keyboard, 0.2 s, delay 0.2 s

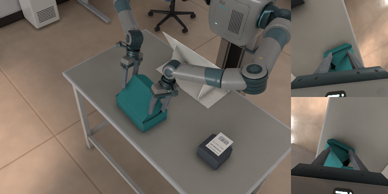R -82 1161 1142, -14 97 -21, 58 25 77, 78. L 62 1160 949, -23 97 -10, -87 -25 -41, 63. Base. Camera 1285, 0 75 67, 100 -1 0

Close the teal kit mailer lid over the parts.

R> d3 r6 w3 i5 l6 z11 L> a4 f12 w1 i2 q4 l4 x1
